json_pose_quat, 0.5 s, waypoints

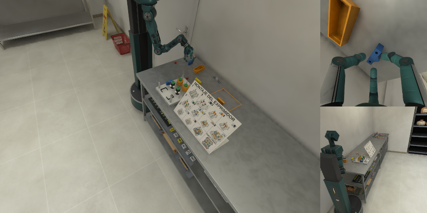R 421 279 53, 17 31 -93, -96 -16 -23, 44, tips 0 -30 152, 26 15 153, -26 15 153. Base. Camera 1376 -753 1005, -50 36 -79, 54 84 3
{"arm": {"position": [0.421, 0.279, 0.053], "rotation": [0.178, -0.762, 0.621, 0.034], "gripper": 0.044, "thumb": [0.000, -0.030, 0.152], "index": [0.026, 0.015, 0.153], "middle": [-0.026, 0.015, 0.153]}, "base": [0.000, 0.000, 0.000]}

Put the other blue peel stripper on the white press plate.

{"arm": {"position": [0.421, 0.279, 0.032], "rotation": [0.179, -0.762, 0.621, 0.034], "gripper": 0.035, "thumb": [0.000, -0.026, 0.153], "index": [0.021, 0.012, 0.153], "middle": [-0.021, 0.012, 0.153]}}
